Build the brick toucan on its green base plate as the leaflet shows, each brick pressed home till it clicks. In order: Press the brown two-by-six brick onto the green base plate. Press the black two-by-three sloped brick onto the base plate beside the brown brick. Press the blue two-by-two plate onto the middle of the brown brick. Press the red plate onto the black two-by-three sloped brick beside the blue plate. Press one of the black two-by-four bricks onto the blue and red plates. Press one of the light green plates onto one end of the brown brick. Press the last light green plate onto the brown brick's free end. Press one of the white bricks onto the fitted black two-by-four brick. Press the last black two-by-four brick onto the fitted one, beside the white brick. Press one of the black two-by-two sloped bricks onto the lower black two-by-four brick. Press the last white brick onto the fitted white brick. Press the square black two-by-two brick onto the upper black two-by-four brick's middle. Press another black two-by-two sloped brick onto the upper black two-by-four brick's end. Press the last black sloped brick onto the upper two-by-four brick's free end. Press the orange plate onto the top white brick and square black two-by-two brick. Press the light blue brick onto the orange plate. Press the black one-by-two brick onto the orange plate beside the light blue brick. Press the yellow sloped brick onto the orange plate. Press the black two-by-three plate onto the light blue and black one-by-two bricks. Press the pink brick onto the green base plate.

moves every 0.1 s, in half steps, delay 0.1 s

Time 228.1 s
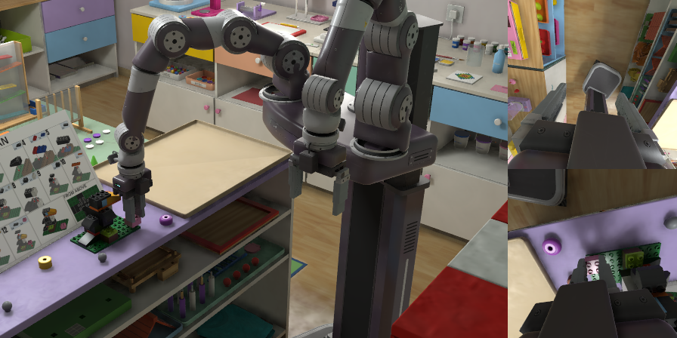C528 R425749654500600500439500421024e453629664 L535683560500600500424500565094e563574597

R500506504
R503506504
R500502500
R499500497
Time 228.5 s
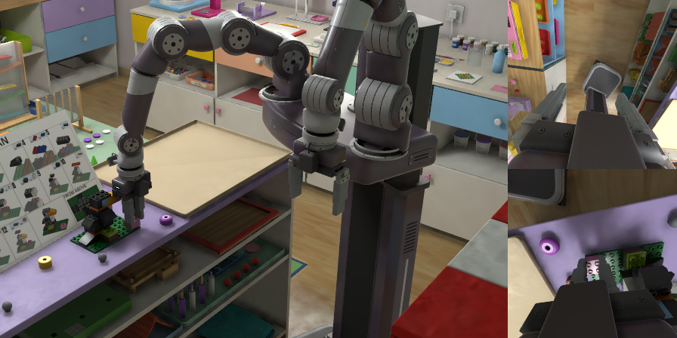C528 R425751654499600500439500420024e452631665 L535683560500600500424500565094e563574597

R499504497
R502508501
R504512502
R504516502
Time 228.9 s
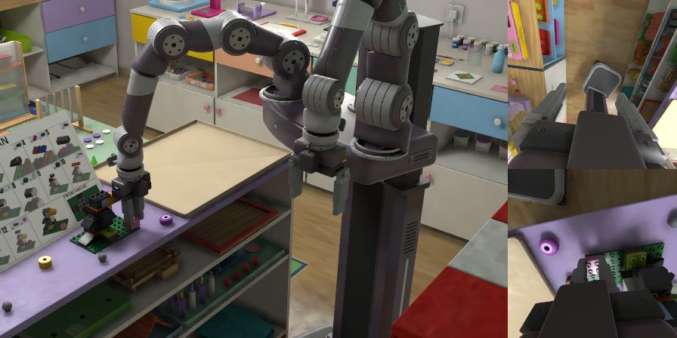C528 R424751654499600500439500421024e452631664 L535683560500600500424500564094e563574597

R502514501
hold
hold
hold
